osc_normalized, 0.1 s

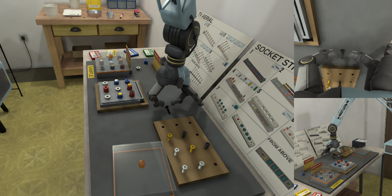R 643 280 34, 0 0 -100, 100 9 0, 26, tips 0 -26 158, 30 125 157, 0 23 160, -30 124 157. Camera 434 -233 483, 19 77 -61, 98 -18 7

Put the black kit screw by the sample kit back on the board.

[-0.003, 0.001, -0.009, 0.000, 0.000, 0.000, 0.66, 0.000, 0.000, 0.000, 0.000, 0.000, 0.000, 0.000, 0.000, 0.000, 0.000, 0.000, 0.000]
